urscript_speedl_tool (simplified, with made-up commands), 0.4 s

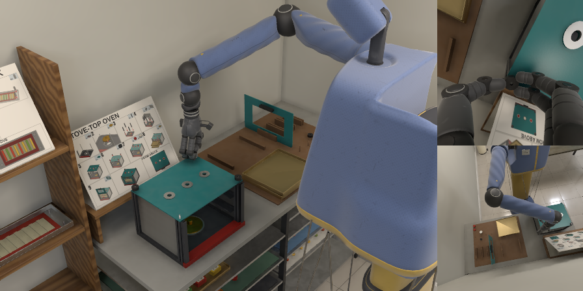R -126 1216 1850, 0 100 -1, -36 -1 -93, 15, tips 0 -19 158, 15 19 160, -15 18 160. Base. Camera 1440, -1 54 84, 100 2 0

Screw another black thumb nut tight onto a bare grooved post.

speedl(in_tool([0.004, 0.002, 0.002, -0.02, -0.02, 1.84]), a=5)
rq_move(254)
set_thumb([0.000, 0.000, 0.000])
set_index([0.000, 0.000, 0.000])
set_middle([0.000, 0.000, 0.000])
set_base([0.000, 0.000, 0.000])
